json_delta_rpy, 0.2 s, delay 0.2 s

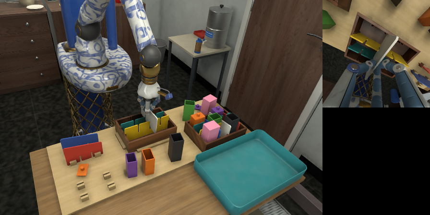R 464 107 144, -7 3 -100, -3 -100 -3, 0, tips 0 -8 147, 6 5 144, -4 5 146. Base. Camera 1154 -259 758, -67 42 -61, 49 87 6

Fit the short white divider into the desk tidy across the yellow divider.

{"arm": {"position": {"x": -2.4, "y": 0.1, "z": -3.4}, "rotation": {"roll": 0.0, "pitch": -1.2, "yaw": 0.0}, "grip": 0.19}}
